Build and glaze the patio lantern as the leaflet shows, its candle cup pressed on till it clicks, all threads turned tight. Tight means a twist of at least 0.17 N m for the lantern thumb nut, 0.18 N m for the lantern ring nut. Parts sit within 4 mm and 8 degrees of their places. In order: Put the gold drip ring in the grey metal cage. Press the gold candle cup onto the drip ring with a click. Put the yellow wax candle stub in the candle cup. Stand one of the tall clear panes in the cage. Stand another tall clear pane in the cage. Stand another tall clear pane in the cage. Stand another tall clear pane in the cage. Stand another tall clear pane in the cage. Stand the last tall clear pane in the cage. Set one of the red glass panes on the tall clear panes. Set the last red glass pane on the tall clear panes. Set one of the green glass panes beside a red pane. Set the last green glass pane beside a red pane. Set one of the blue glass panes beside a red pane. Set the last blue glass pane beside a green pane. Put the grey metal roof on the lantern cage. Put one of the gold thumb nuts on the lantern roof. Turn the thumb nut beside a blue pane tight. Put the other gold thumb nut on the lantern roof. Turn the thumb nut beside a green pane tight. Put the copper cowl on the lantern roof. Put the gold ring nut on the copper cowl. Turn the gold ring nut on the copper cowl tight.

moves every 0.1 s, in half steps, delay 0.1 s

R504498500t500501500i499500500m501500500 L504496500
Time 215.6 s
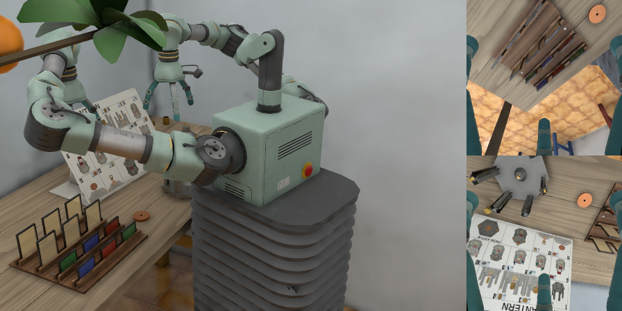C525 R455633618500600500433500426142t500418647i571541647m429541647e504591665 L395632564500600500567500574142t500582647i571459647m429459647e405601501

R511498509500502500500t500509500i492496500m508496500
R524500522500508500500t500512500i490494500m510494500
R546502548500514500500t500511500i491494500m509494500
R568506572500522500500t500508499i491495499m509495499 L504498500
R587508593500528500500t500506500i491495500m509495500
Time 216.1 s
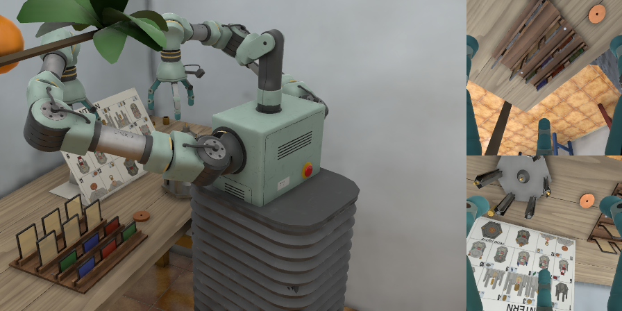C525 R457633620500600500431500428125t500430647i561535647m439535647e506592668 L395632564500600500567500574142t500582647i571459647m429459647e405600501

R598508604500532500500t500505500i491495500m509495500
R603510609500534500500t500506500i490494500m510494500
R605510611500536500500t500507500i490494500m510494500
R605510611500536500500t500508500i490494500m510494500
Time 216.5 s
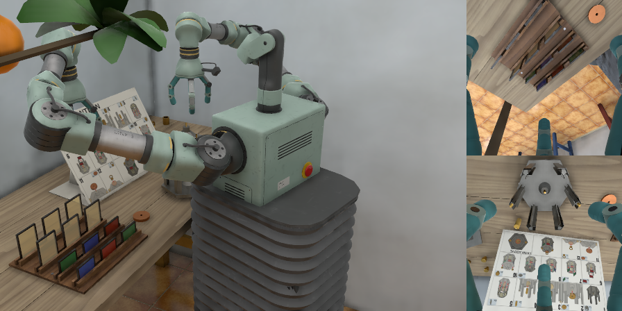C525 R471635635500600500420500440104t500437647i551529647m449529647e522595680 L395632564500600500567500574142t500582647i571459647m429459647e405601501

R605510611500536500500t500508500i490494500m510494500
R605510611500534500500t500508500i490494500m510494500
R605510611500534498500t500508500i496498500m504498500
R603510609500534498500t500508500i496497500m504497500
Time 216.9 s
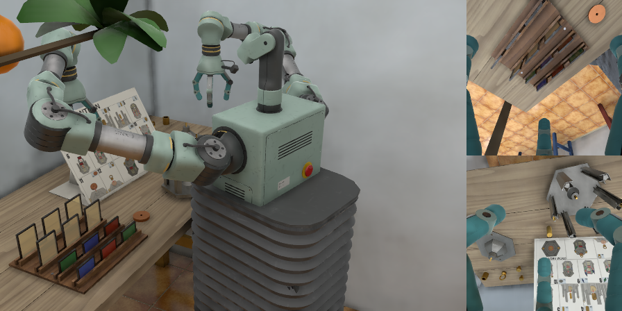C525 R486637652499600499410499456079t500447647i539522647m461522647e543599689 L395632564500600500567500574142t500582647i571459647m429459647e405601500

R600508607502534498500t500511500i497498500m503498500
R589508594502530500500t500504499i492496498m508496498
R570506574502524500500t500517496i476486492m524486492
R546502548500516500500t500502500i498499500m502499500
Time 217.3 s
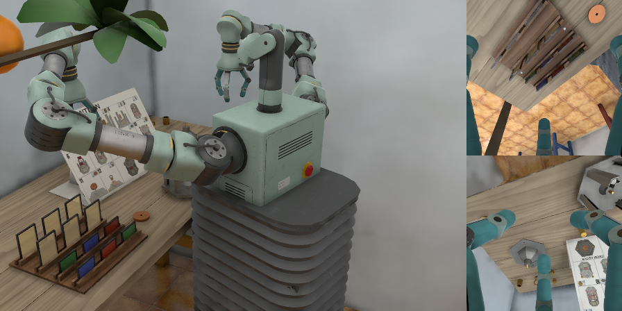C525 R502639669500600500404500473064t500457647i534519647m466519647e564602692 L395632564500600500567500574142t500582647i571459647m429459647e405601500

R526500524t500514498i489494497m511494497
Rt500496502i512507504m488507504
R504498500
hold
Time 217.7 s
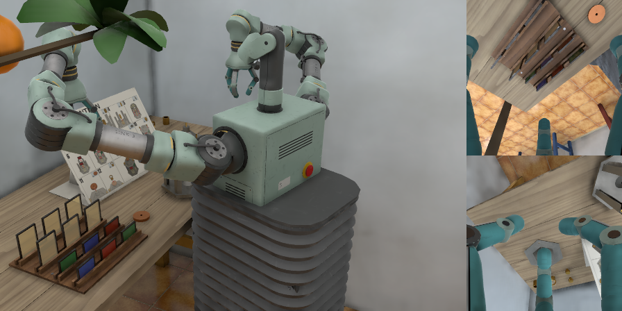C525 R508639675500600499402500480041t500468645i523513644m477513644e572604692 L395632564500600500567500574142t500582647i571459647m429459647e405601500

hold
Ri502501500m498501500
hold
hold
R502496498
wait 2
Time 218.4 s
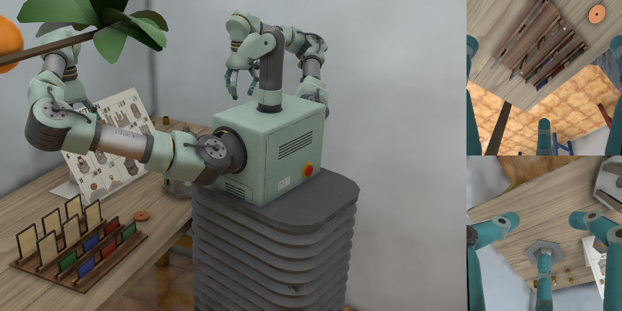C525 R508639675500600500402500480061t500461647i533519647m466519647e572604692 L395632564500600500567500574142t500582647i571459647m429459647e405601500

hold
R502498498500498500500
R498498504502486500500
R493500511502470500500
R484502521500446500500
R478504528500430500500
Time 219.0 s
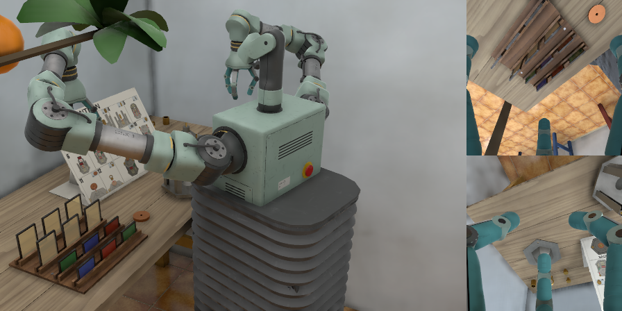C525 R507639676500600500403500475061t500461647i534519647m466519647e571604692 L395632564500600500567500574142t500582647i571459647m429459647e405601500

R478504528500430500500
R482502525500442500500
R491500515500462500500
hold
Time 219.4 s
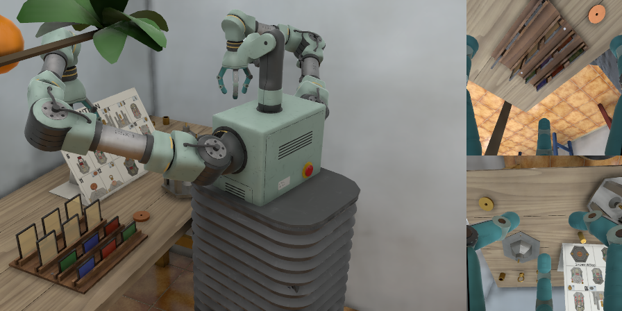C525 R504640680500600500418500443061t500461647i534519647m466519647e570602692 L395632564500600500567500574142t500582647i571459647m429459647e405601500

hold
hold
hold
R505504514
R509510535500498500500
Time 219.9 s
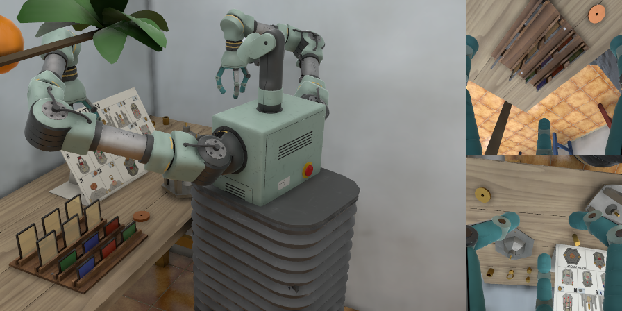C525 R503640681500600500423500436061t500461647i534519647m466519647e569602692 L395632564500600500567500574142t500582647i571459647m429459647e405601500

R514530569500494500500
R520550598500492500500
R523580612502490500500
R525604612502488500500
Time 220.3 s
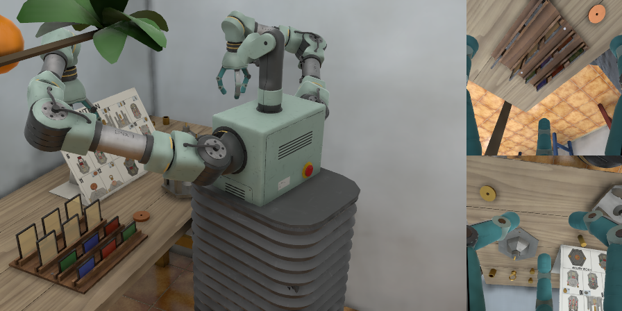C525 R504644689500600499425500434061t500461647i534519647m466519647e572604692 L395632564500600500567500574142t500582647i571459647m429459647e405601500

R524622604502488500500
R522632596502486500500
R521636592500488500500
R521636592500488502500
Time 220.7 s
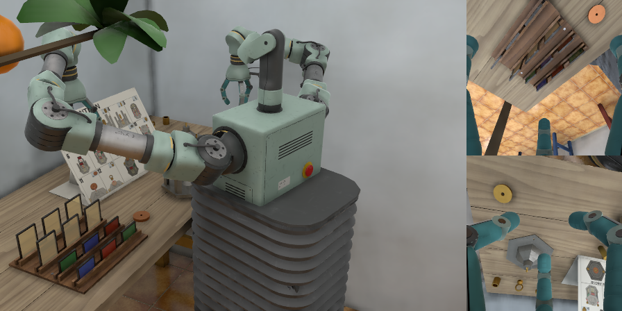C525 R508661706500600500429500429061t500461647i534519647m466519647e576614694 L395632564500600500567500574142t500582647i571459647m429459647e405601500

R519636592502488502500
R519634590502488502500
R519628584502488500500
R518616576502490500500
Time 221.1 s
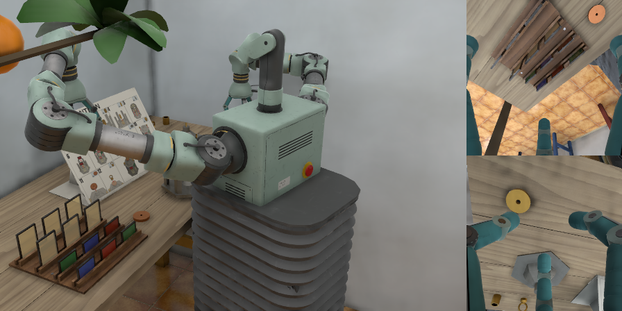C525 R510682721500600499434499425061t500461647i534519647m466519647e577624696 L395632564500600500567500574142t500582647i571459647m429459647e405601500

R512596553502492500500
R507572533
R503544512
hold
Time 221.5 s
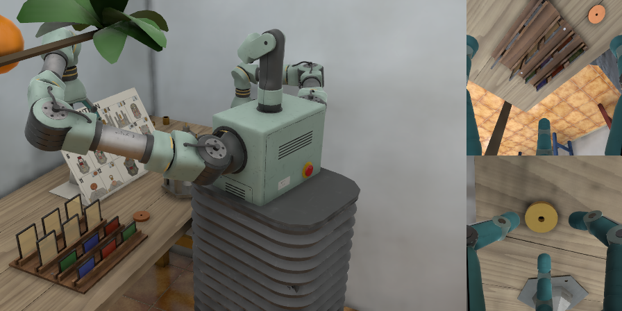C525 R512698730500600499437500422061t500461647i534519647m466519647e574632697 L395632564500600500567500574142t500582647i571459647m429459647e405601500

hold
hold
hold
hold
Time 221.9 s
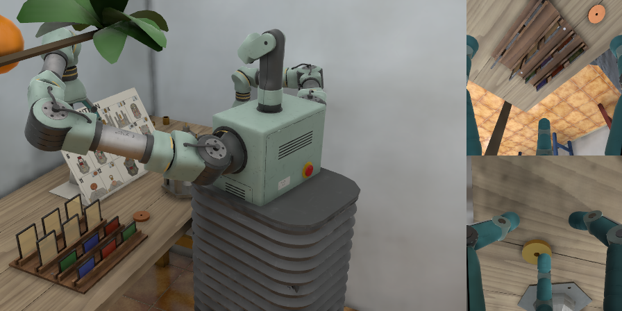C525 R513702731500600500438500422061t500461647i534519647m466519647e574633697 L395632564500600500567500574142t500582647i571459647m429459647e405601500

R490494503
R473494508
R448494518
R430496524
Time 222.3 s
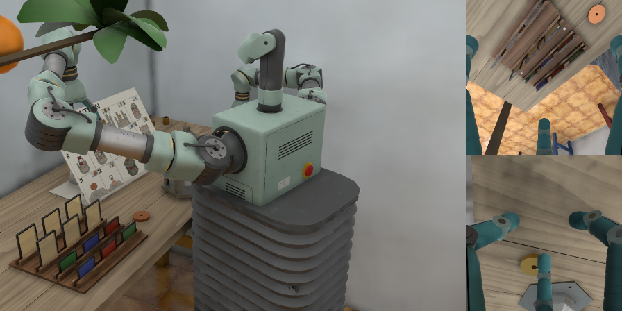C525 R511702732500600500438500422061t500461647i534519647m466519647e572633697 L395632564500600500567500574142t500582647i571459647m429459647e405601500

R428500524 L500498498
R440500519
R463498511
hold
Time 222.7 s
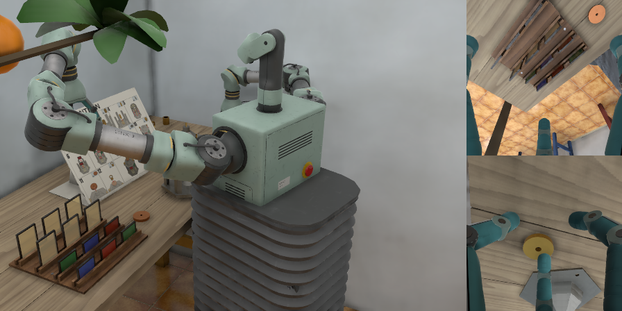C525 R501702736500600500438500422061t500461647i534519647m466519647e560633698 L395632564500600500567500574142t500582647i571459647m429459647e405601500

hold
hold
hold
hold
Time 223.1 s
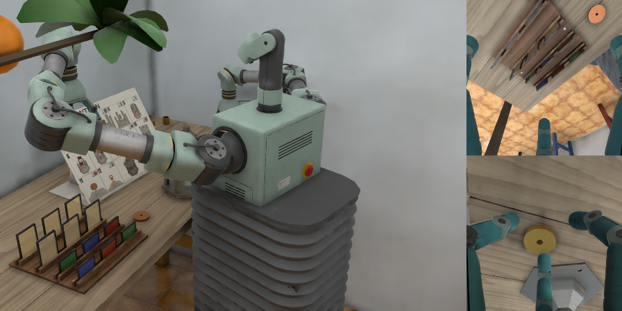C525 R499702737500600500438500422061t500461647i534519647m466519647e557634698 L395632564500600500567500574142t500582647i571459647m429459647e405601500

R494496502500516500500
R488494503500536500500
R473494508500568500500
R463498511500590500500
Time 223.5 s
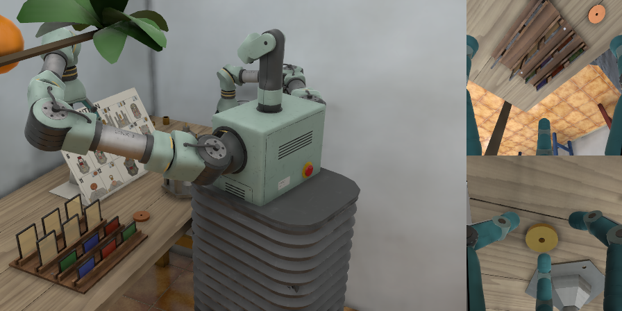C525 R497702737500600500431500428061t500461647i534519647m466519647e556634698 L395632564500600500567500574142t500582647i571459647m429459647e405601500

R463500513500592500500
R469500509500578500500
R482500505500550500500
hold
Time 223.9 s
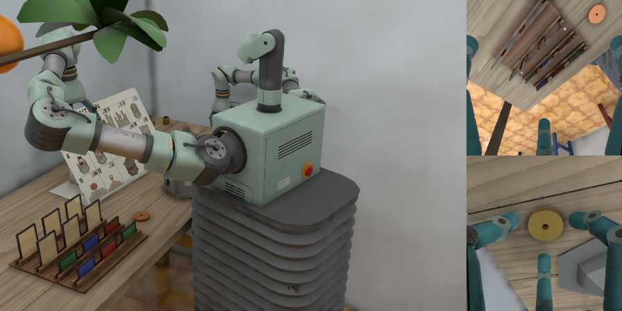C525 R492702739500600500406500466061t500461647i534519647m466519647e549635697 L395632564500600500567500574142t500582647i571459647m429459647e405601500

hold
hold
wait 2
R502500498
R502504498
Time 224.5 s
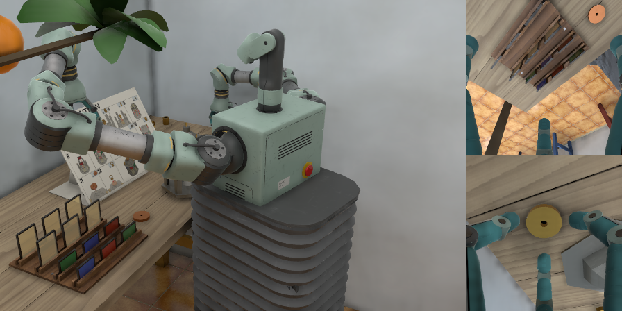C525 R491702740500600500404500473061t500461647i534519647m466519647e547636697 L395632564500600500567500574142t500582647i571459647m429459647e405601500

R502508498
R502510498
R502512498
R504512498
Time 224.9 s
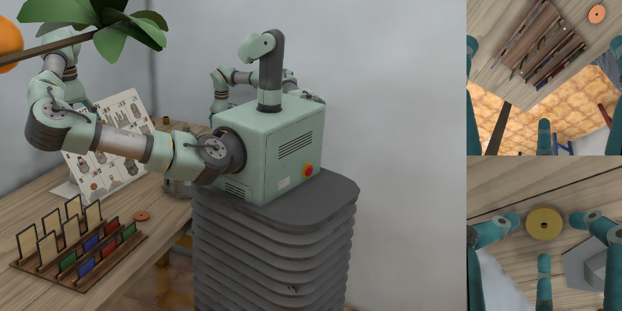C525 R491704740500600500404500473061t500461647i534519647m466519647e547636697 L395632564500600500567500574142t500582647i571459647m429459647e405601500

R504514498
R504512498
R502512498
R502512498
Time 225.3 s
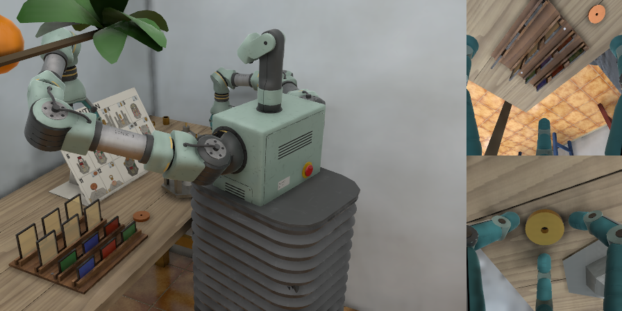C525 R491706740500600500404500473061t500461647i534519647m466519647e547638697 L395632564500600500567500574142t500582647i571459647m429459647e405601500

R502512496
R502514496
R502514496
R502512498
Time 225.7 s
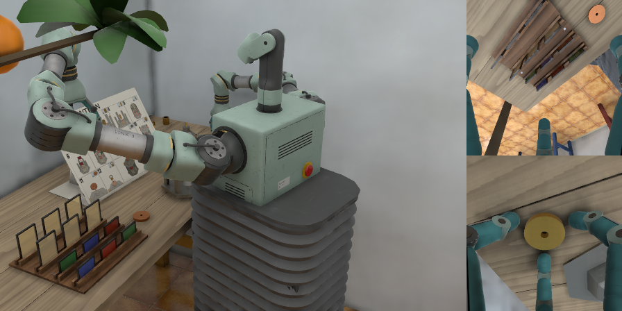C525 R491708739500600500404500473061t500461647i534519647m466519647e547639697 L395632564500600500567500574142t500582647i571459647m429459647e405601500

R502498498
hold
hold
hold
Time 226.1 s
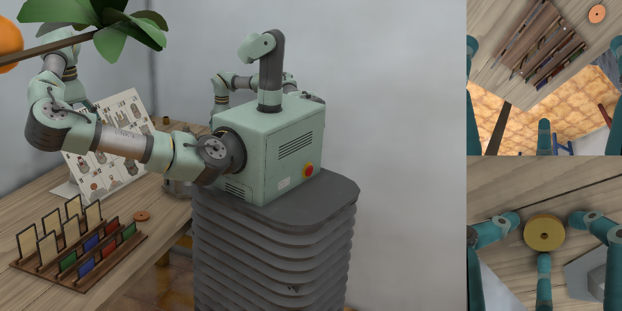C525 R491709739500600500404500473061t500461647i534519647m466519647e547639697 L395632564500600500567500574142t500582647i571459647m429459647e405601500

hold
Ri500501500m499501500
Rt500503500i498499500m502499500
Rt500511500i490495500m510495500
R502502500t500503499i496498499m504498499
Rt500507498i490494497m510494497
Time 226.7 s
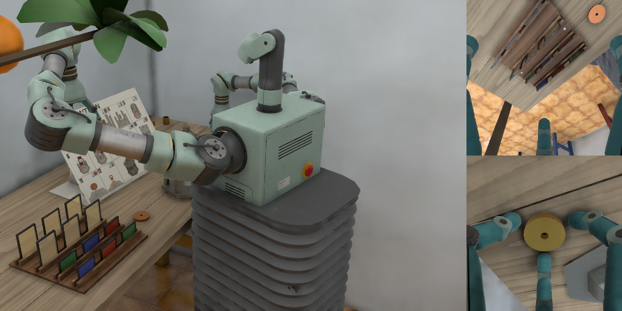C525 R491709739500600500404500473056t500465647i532518647m468518647e547639697 L395632564500600500567500574142t500582647i571459647m429459647e405601500

Rt500512496i484491494m516491494
Rt500514496i483490494m517490494
hold
hold
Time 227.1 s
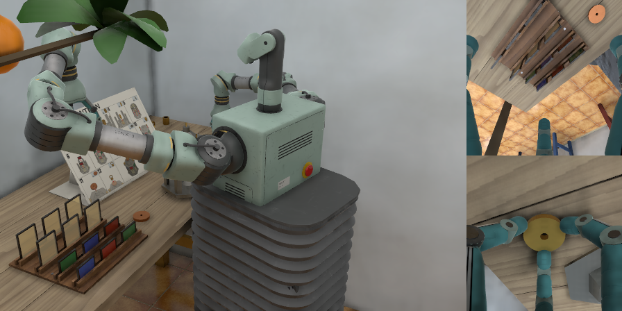C525 R492709740500600500404500473040t500471645i524514645m476514645e547639697 L395632564500600500567500574142t500582647i571459647m429459647e405601500

R500478498
R500454494
R494428473500490500500
R488414445500478500500
R480410406500462500500
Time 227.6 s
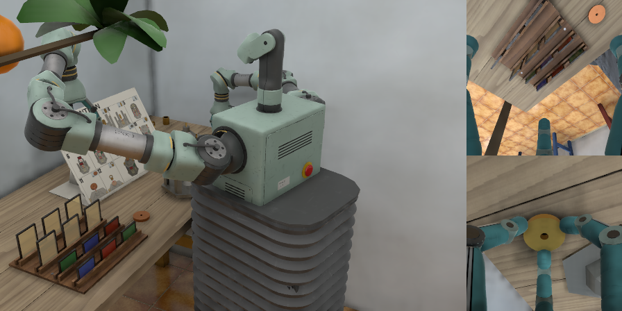C525 R491705739500600500404500472040t500471645i524514645m476514645e548637697 L395632564500600500567500574142t500582647i571459647m429459647e405601500

R472412375500450500500
R468416357500444500500
R464418349500440500500
R464420349500440500500
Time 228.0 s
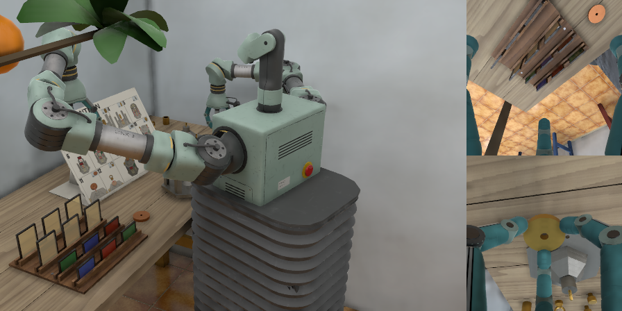C525 R488693726500600500411500455040t500471645i524514645m476514645e553629698 L395632564500600500567500574142t500582647i571459647m429459647e405601500

R464420347498438500500
R464420347498438500500
R466418347498438500500
R466420349498438500500
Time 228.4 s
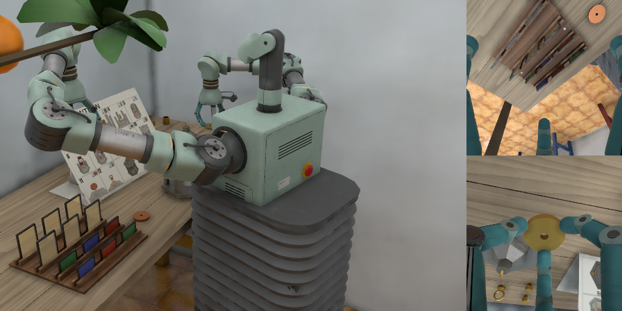C525 R481679700500600500433500426040t500471645i524514645m476514645e552622697 L395632564500600500567500574142t500582647i571459647m429459647e405601500

R466422347500438500500
R465430345500438500500
R463438340500438500500
R463454338498438500500
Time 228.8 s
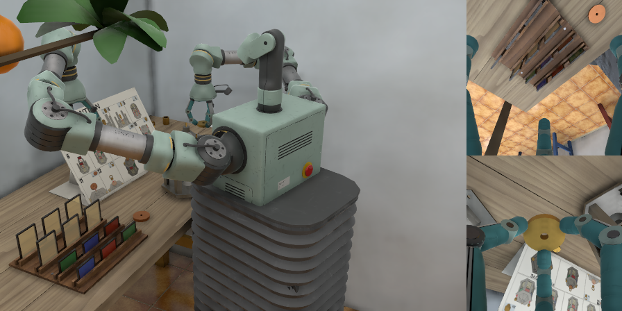C525 R475667677500600501461500408040t500471645i524514645m476514645e543614694 L395632564500600500567500574142t500582647i571459647m429459647e405601500

R461468336498438500500
R463480338498440500500
R464490347500444500500
R474498375500454500500
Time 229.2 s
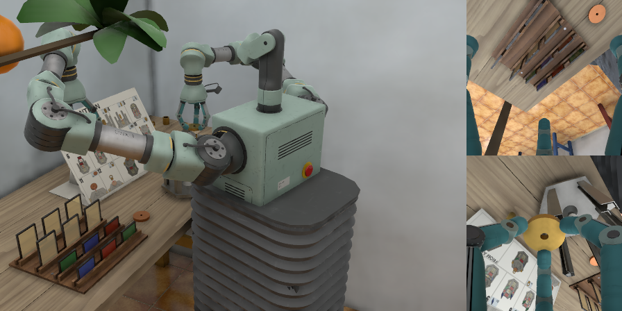C525 R469662655500600500489500401040t500471645i524514645m476514645e528609689 L395632564500600500567500574142t500582647i571459647m429459647e405601500

R483506410498466500500
R492506449i485493495
hold
hold
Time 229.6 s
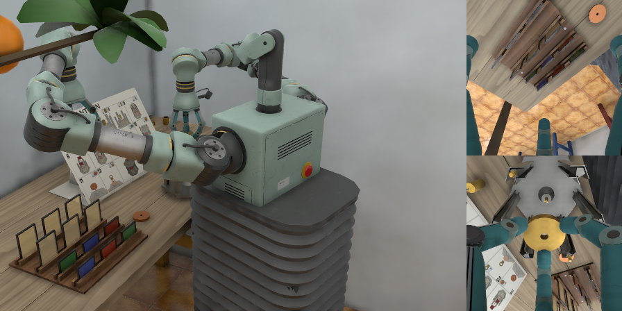C525 R465662635500600500515500401040t500471645i524514645m476514645e516608683 L394632564500600500567500574142t500582647i571459647m429459647e405601500

hold
hold
hold
R502512500
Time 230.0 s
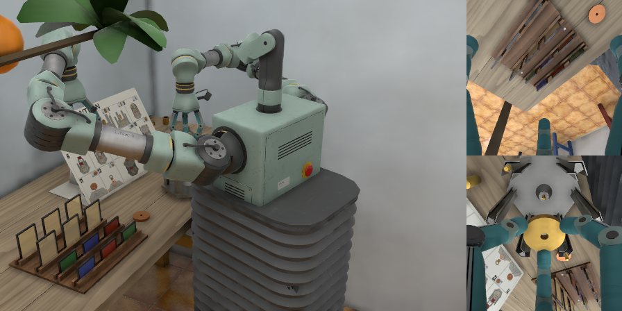C525 R464662634500600500516500401040t500471645i524514646m476514645e515608682 L395632564500600500567500574142t500582647i571459647m429459647e405601500

R502528500498500498500
R502550500
R502566500
R504580500
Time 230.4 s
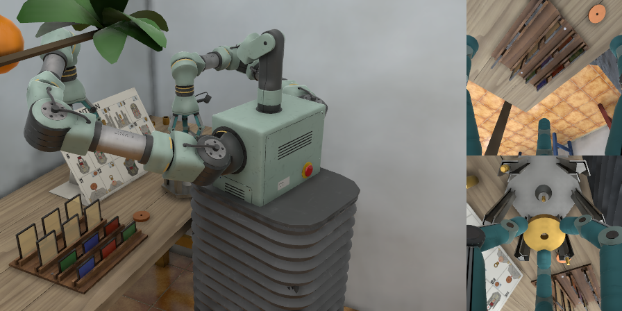C525 R464666634501600499516499401040t500471645i524514646m476514645e515611683 L395632564500600500567500574142t500582647i571459647m429459647e405601500

R504588500
R504594500i486492493m515493494
R504592500
R504580500
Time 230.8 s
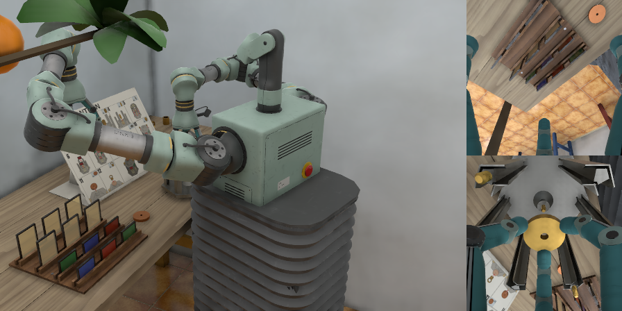C525 R464679634501600499516499401040t500471645i524514646m476514645e513620684 L395632564500600500567500574142t500582647i571459647m429459647e405601500

R504562500
R502538500
hold
hold
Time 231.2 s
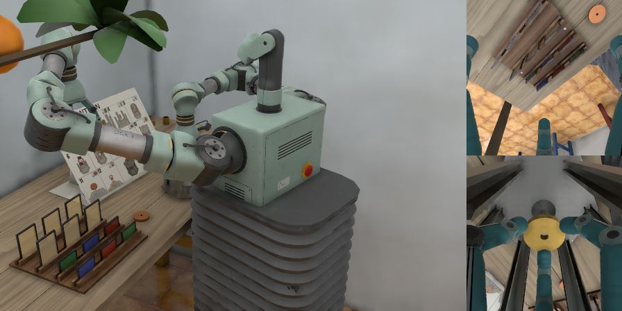C525 R464691634502600499516499401040t500471645i524514645m476514645e513627685 L395632564500600500567500574142t500582647i571459647m429459647e405601500

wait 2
R504498500
R504502500
R506506500
R504510500
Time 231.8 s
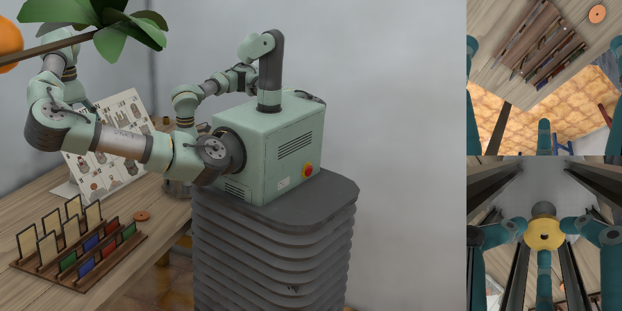C525 R464692634501600499516499401040t500471645i524514645m476514645e513628685 L395632564500600500567500574142t500582647i571459647m429459647e405601500

R504512500
R504512500
R504512498
R504512498
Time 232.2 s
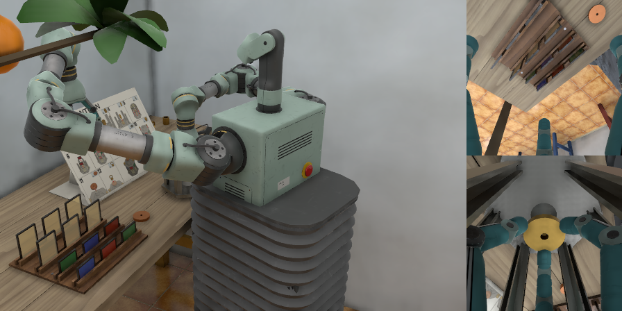C525 R465694634501600499516499401040t500471645i524514645m476514645e513630685 L395632564500600500567500574142t500582647i571459647m429459647e405601500

R502514500
R502514500
R502512500t500506498i491496497m509496497
R502508500t500501500i498499500m502499500
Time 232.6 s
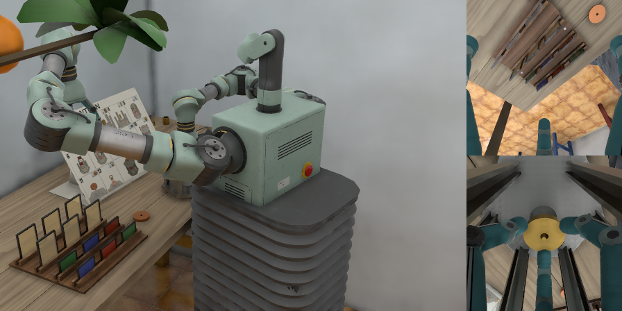C525 R465696634501600499516499401040t500471645i524514645m476514645e513631685 L395632564500600500567500574142t500582647i571459647m429459647e405601500

R502504500t500499500i501501500m499501500
Rt500497500i502501500m498501500
Rt500496500i503501500m497502500
Rt500497500i502501500
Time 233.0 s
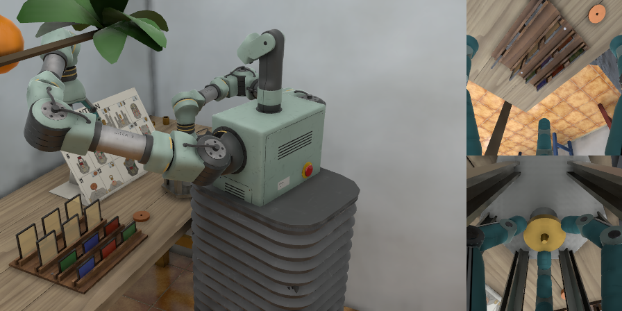C525 R465697634501600499516499401044t500469646i526515646m474515646e513632685 L395632564500600500567500574142t500582647i571459647m429459647e405601500

Rt500499500i503502500m498501500
Rt500499500i503502500m497501500
Rt500498501m497501501
Ri502501501
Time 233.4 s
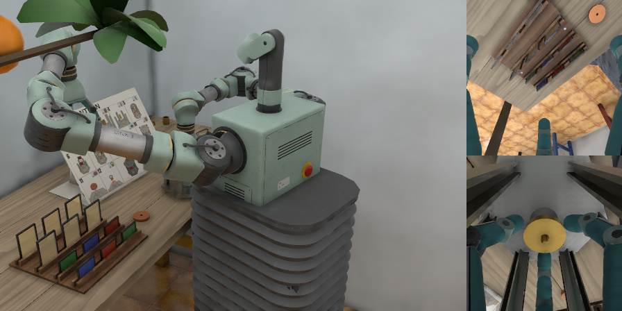C525 R465698634501600499516499401050t500466646i529517646m472517646e513632685 L395632564500600500567500574142t500582647i571459647m429459647e405601500

hold
R504498500m499501500
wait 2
R504474500
R504448500
R502414500
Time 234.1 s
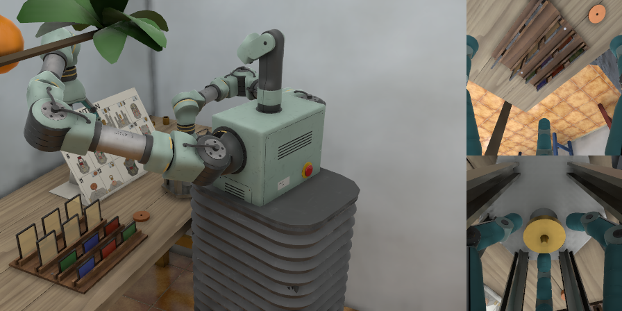C525 R465697634501600499516499401055t500464647i531518647m469518646e513632685 L395632564500600500567500574142t500582647i571459647m429459647e405601500

R504392500t500504500i496498500m503498500
R510378505502502502500m504498500
R521370510502504502500t500504500m504498500
R542362524502508502500t500503499i495497499m504498499
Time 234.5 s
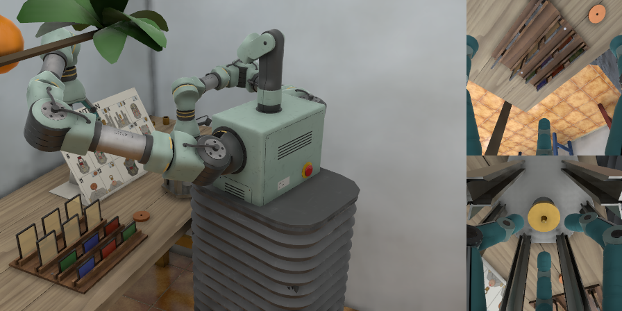C525 R465683634501600499515499401050t500467647i528517647m471517646e514622685 L395632564500600500567500574142t500582647i571459647m429459647e405601500

R567358538502512500500t500501500i499499500m501499500
R590360552500516500500
R607370561500518500500
R621386570500518500500i501501500
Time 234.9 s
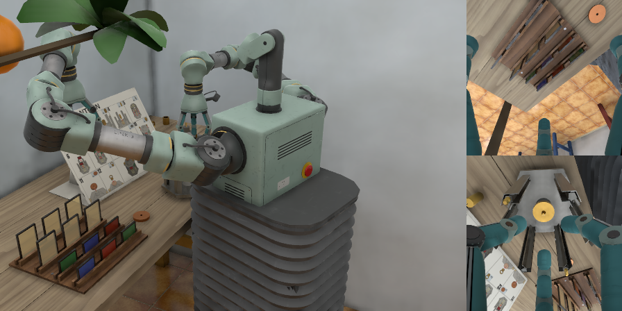C525 R473662639500600500510500401045t500469646i526515647m473515646e524608687 L395632564500600500567500574142t500582647i571459647m429459647e405601500

R632404575500518500500
R636418579500518500500
R634428577500518498500
R613442566500514498500
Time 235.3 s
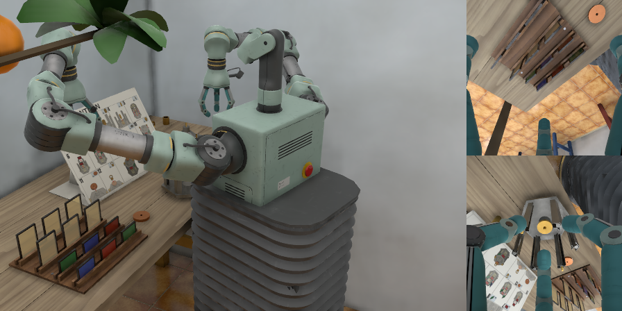C525 R489647649499600500502500400046t500469646i527515647m473515646e548600691 L395632564500600500567500574142t500582647i571459647m429459647e405601500

R588456547500510498500
R554474529
hold
hold
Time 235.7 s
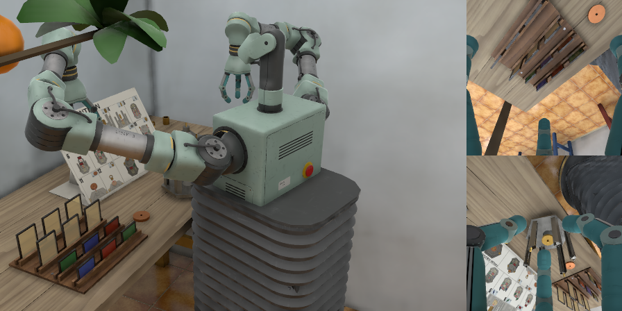C525 R507638659499600500494500400046t500469646i527516647m473515646e566599691 L395632564500600500567500574142t500582647i571459647m429459647e405601500

hold
hold
hold
hold
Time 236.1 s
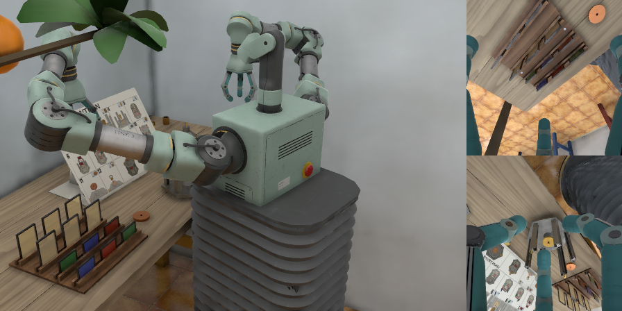C525 R508638660500600500493500400046t500469646i527516647m473515646e568599691 L395632564500600500567500574142t500582647i571459647m429459647e405601501

B500498505
B499494514
B498488525
B497483535
B496478545
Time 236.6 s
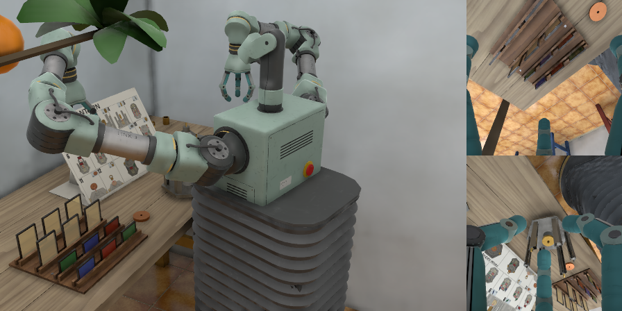C525 R506638660500600500496500400046t500469646i527516647m473515646e565599693 L395632562500600500566500575142t500582647i571459647m429459647e409601498

B495474554
R504498500 B495471562
B495468569
B495464576
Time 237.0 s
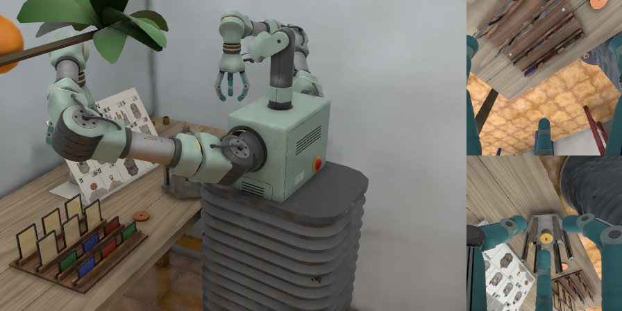C525 R500638662500600500511500401046t500469646i527516647m473515646e554599703 L405632548500600500554500584142t500582647i571459647m429459647e427601487

B495461581
B495460585
B495459588
B495458589
